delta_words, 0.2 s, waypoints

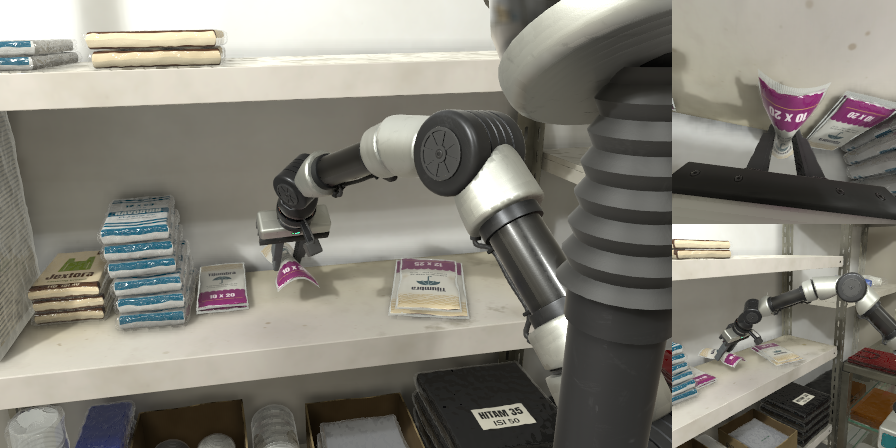R -110 439 1085, -18 77 62, -96 0 -28, 30. Camera 1602, -1 31 95, 100 2 0

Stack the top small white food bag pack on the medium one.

R up 4 close 1
